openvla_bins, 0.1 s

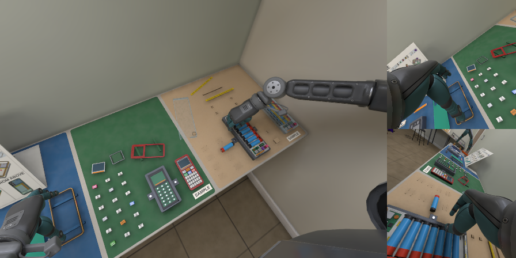R 176 -6 735, -9 50 86, -94 25 -24, 13, tips 15 27 124, 15 67 125, 6 43 74, -10 40 66. L -354 222 444, -7 49 87, 51 77 -39, 96, tips 15 12 123, 21 -106 124, 4 -106 125, -13 -107 122. Base. Camera 1499, 7 -49 -87

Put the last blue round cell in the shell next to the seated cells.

126 133 125 129 113 101 35 128 128 128 128 128 128 128 128 128 128 128 128 128 128 128 128 128 128 255 128 128 128 128 128 128 128 128 128 128 128 128 128 128 128
